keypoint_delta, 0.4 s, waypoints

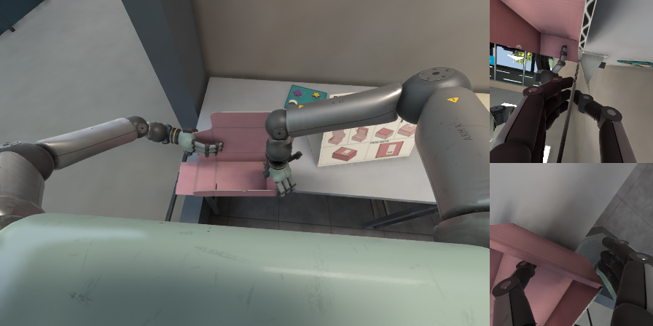R 125 677 281, 13 99 -3, 54 -9 -84, 98, tips 0 -61 145, 23 55 147, 0 54 147, -23 52 146. L -99 596 395, 98 18 -12, 10 14 99, 0, tips 0 8 143, 23 -4 144, 0 -6 147, -23 -8 147. Base. Head 4 62. Camera 727, 0 88 47, 100 0 0

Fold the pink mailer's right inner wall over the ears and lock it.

R494503502511497498513500525t500501500i500493500m500492500r500491500 L497514497498505501498504501t500476486i500510495m500515493r500517492 B500500500 E500500
